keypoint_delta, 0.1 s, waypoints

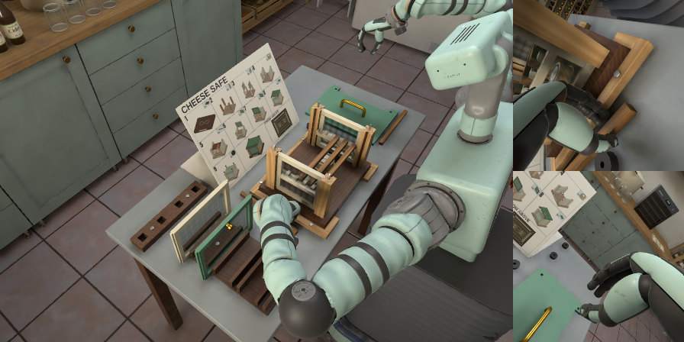R 347 641 1054, -1 100 0, -80 -1 60, 18, tips 12 24 104, 20 55 106, 6 55 106. L 81 895 580, -14 98 11, -63 0 -78, 22, tips 12 -22 105, 20 -57 106, 6 -56 105. Base. Camera 917, 0 76 65, 100 0 0

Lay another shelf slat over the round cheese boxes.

R500500500t500500500i500500500m500499500 L498502498506501508498501494t500495500i500506500m500504500 B501501500
